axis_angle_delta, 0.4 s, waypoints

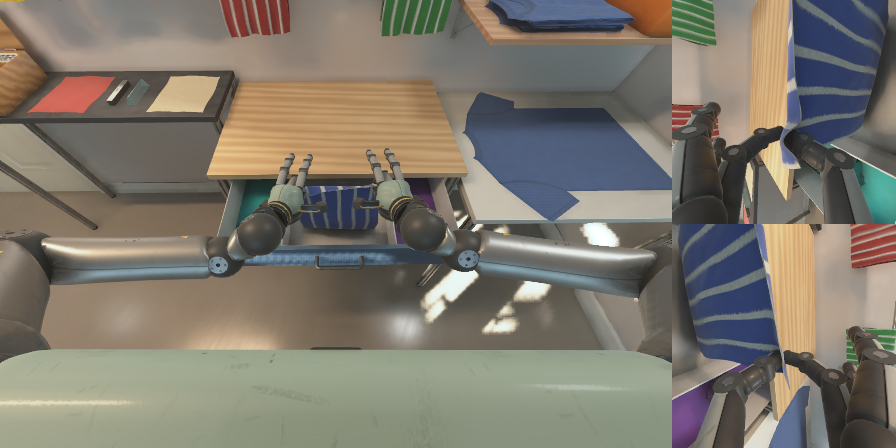R 557 -103 959, 86 21 -46, 47 1 88, 0, tips 0 -8 143, 23 78 145, 0 4 143, -23 78 145. L 554 89 947, 86 -20 -47, -48 0 -88, 0, tips 0 7 142, 23 -78 145, 0 -5 144, -23 -78 145. Base. Head 0 57. Camera 124 0 1451, 54 0 -84, 0 -100 0

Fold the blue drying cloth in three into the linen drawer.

right position: 0.8 0.1 -0.9; rotation: 0.01 1.00 0.00 1.1; thumb: 0.0 2.3 -1.4; index: 0.0 0.0 0.0; middle: 0.0 -3.4 -2.5
left position: 0.8 -0.1 -0.9; rotation: 0.00 1.00 0.00 1.1; thumb: 0.0 -2.2 -1.3; index: 0.0 -0.1 0.0; middle: 0.0 3.5 -2.6; ring: 0.0 -0.1 0.0
base: 0.0 0.0 0.0
head: 0.0 -0.1
